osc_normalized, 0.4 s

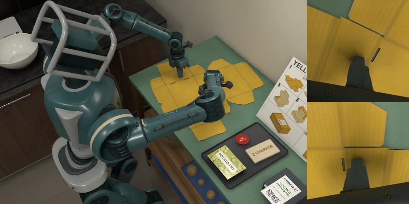R 520 -84 16, -2 7 -100, 0 -100 -7, 0. L 544 175 15, 2 -8 -100, 0 -100 8, 0. Base. Camera -128 -897 1243, 29 61 -74, 85 -52 -10

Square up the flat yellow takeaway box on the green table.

[0.377, 0.045, 0.007, 0.000, 0.000, 0.000, 1.00, -0.345, -0.143, 0.014, 0.000, 0.000, 0.000, 0.98, 0.000, 0.000, 0.000]
